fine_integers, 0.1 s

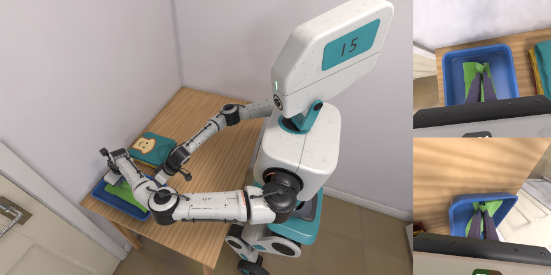R 538 276 815, 43 50 -75, -16 86 49, 7. L 705 289 813, 38 3 -93, 5 -100 -2, 7. Base. Camera 105 548 1662, 31 -60 -74, -90 -44 -1
53827,27612,81474,-494,25715,7259,734,70537,28899,81265,-30575,-658,-5981,725,0,0,0

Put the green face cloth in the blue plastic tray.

53613,27574,81576,-457,25784,7310,2235,70510,28813,80967,-30662,-684,-5954,4628,0,-3,-2
